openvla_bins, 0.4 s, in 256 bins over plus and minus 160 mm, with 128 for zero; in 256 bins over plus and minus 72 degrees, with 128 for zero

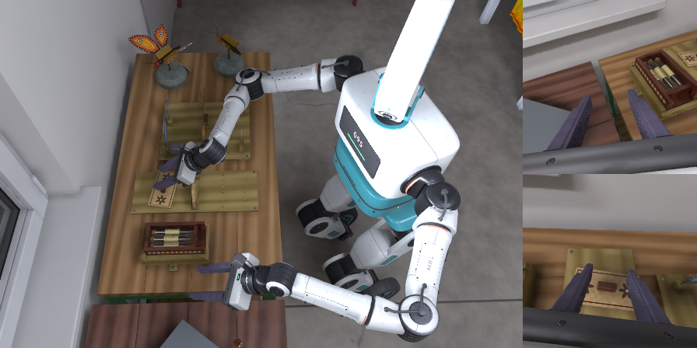R -321 12 1454, -71 30 64, 13 -83 53, 57. L -161 283 1179, -80 17 57, 21 -82 53, 60. Base. Camera 1317, 2 -54 -84

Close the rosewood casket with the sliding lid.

128 133 136 128 128 128 113 128 128 128 128 128 128 120 128 128 128
